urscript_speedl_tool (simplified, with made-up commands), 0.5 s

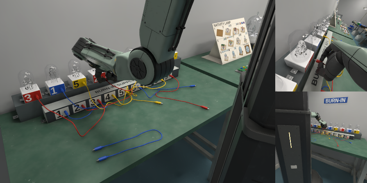R -153 454 868, -17 95 25, 82 0 57, 0, tips 23 42 129, 25 65 131, 8 54 75, -14 52 66. Base. Camera 554, 0 51 86, 100 0 0

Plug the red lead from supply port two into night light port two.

speedl(in_tool([0.023, -0.001, 0.006, 0.01, -0.08, 0.00]), a=5)
rq_move(255)
set_thumb([0.000, 0.000, 0.000])
set_index([0.000, 0.000, 0.000])
set_middle([0.000, 0.000, 0.000])
set_ring([0.000, 0.000, 0.000])
set_base([0.000, 0.000, 0.000])
